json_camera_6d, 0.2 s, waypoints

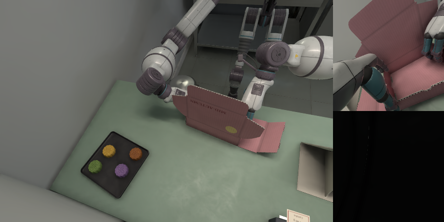R 108 3 885, 27 56 78, 92 8 -37, 7, tips 24 53 151, 29 82 155, 5 77 153. L 312 22 778, 10 62 77, 43 -73 53, 113, tips 21 11 153, 30 -118 155, 5 -126 153. Base. Camera 1654, -14 -55 -82
{"right": {"position": [0.108, 0.003, 0.885], "rotation": [0.275, -0.825, 0.494, 0.924, 0.084, -0.374], "gripper": 0.007, "thumb": [0.024, 0.053, 0.151], "index": [0.029, 0.082, 0.155], "middle": [0.005, 0.077, 0.153]}, "left": {"position": [0.312, 0.022, 0.778], "rotation": [-0.898, -0.282, 0.339, 0.430, -0.728, 0.533], "gripper": 0.113, "thumb": [0.021, 0.011, 0.153], "index": [0.030, -0.118, 0.155], "middle": [0.005, -0.126, 0.153]}, "base": [0.000, 0.000, 0.000]}

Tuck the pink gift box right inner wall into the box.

{"right": {"position": [0.107, 0.003, 0.883], "rotation": [0.273, -0.827, 0.491, 0.924, 0.084, -0.373], "gripper": 0.013, "thumb": [0.024, 0.049, 0.151], "index": [0.029, 0.085, 0.155], "middle": [0.005, 0.081, 0.153]}, "left": {"position": [0.313, 0.027, 0.786], "rotation": [-0.898, -0.284, 0.337, 0.427, -0.747, 0.510], "gripper": 0.098, "thumb": [0.022, 0.008, 0.154], "index": [0.030, -0.119, 0.154], "middle": [0.006, -0.119, 0.154]}, "base": [0.000, 0.000, 0.000]}
